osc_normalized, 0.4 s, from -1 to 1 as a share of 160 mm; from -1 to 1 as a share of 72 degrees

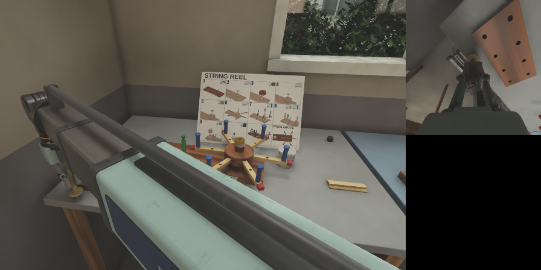R 635 -405 68, 0 0 -100, -56 -83 0, 10. Base. Camera 192 23 494, 13 -86 -49, -99 -15 0

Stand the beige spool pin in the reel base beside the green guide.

[-0.263, -0.305, 0.220, 0.000, 0.000, -0.055, 0.87, 0.000, 0.000, 0.000]
